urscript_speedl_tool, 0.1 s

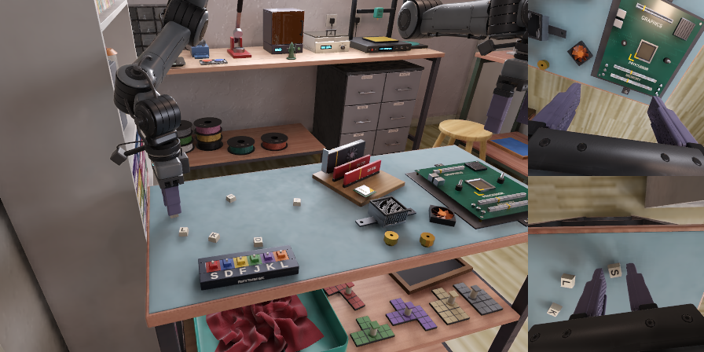R -205 443 643, 0 100 0, -43 0 90, 30. L 499 255 666, 0 100 0, 90 0 43, 94. Base. Camera 472, 0 50 87, 100 0 0

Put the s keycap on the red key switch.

speedl(in_tool([-0.002, -0.005, 0.065, 0.00, 0.00, 0.00]), a=5) # right
rq_move(173) # right
speedl(in_tool([0.000, 0.000, 0.000, 0.00, 0.00, 0.00]), a=5) # left
rq_move(0) # left
set_base([0.000, 0.000, 0.00])
